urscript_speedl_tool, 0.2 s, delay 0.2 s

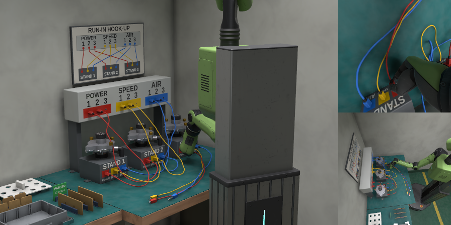R 85 688 2357, -6 48 87, -36 81 -47, 1, tips 16 35 124, 16 56 125, 7 45 62, -10 43 56. Base. Camera 733, 0 21 98, 100 1 0

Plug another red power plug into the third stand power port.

speedl(in_tool([0.000, 0.000, 0.000, 0.00, 0.00, 0.00]), a=5)
rq_move(254)
set_thumb([-0.009, -0.060, 0.030])
set_index([-0.015, 0.055, 0.035])
set_middle([0.000, 0.000, 0.000])
set_ring([0.000, 0.007, -0.004])
set_base([0.000, 0.000, 0.00])
